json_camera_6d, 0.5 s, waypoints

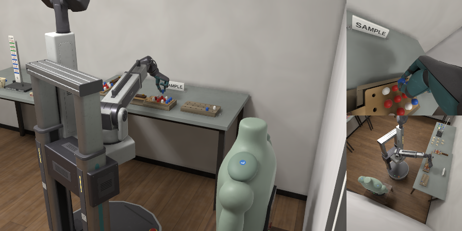R -70 -166 2379, -1 92 40, 92 -15 35, 0, tips 15 36 122, 16 62 122, 7 32 70, -8 29 64, -17 31 57. Base. Camera 1673, 2 -92 -40
{"arm": {"position": [-0.070, -0.166, 2.379], "rotation": [-0.380, -0.373, 0.846, 0.925, -0.147, 0.351], "gripper": 0.000, "thumb": [0.015, 0.036, 0.122], "index": [0.016, 0.062, 0.122], "middle": [0.007, 0.032, 0.070], "ring": [-0.008, 0.029, 0.064], "little": [-0.017, 0.031, 0.057]}, "base": [0.000, 0.000, 0.000]}

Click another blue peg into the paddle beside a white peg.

{"arm": {"position": [-0.130, -0.155, 2.402], "rotation": [-0.382, -0.375, 0.845, 0.924, -0.142, 0.355], "gripper": 0.000, "thumb": [0.017, 0.051, 0.116], "index": [0.019, 0.046, 0.117], "middle": [0.007, 0.032, 0.070], "ring": [-0.008, 0.029, 0.063], "little": [-0.016, 0.030, 0.058]}, "base": [0.000, 0.000, 0.000]}
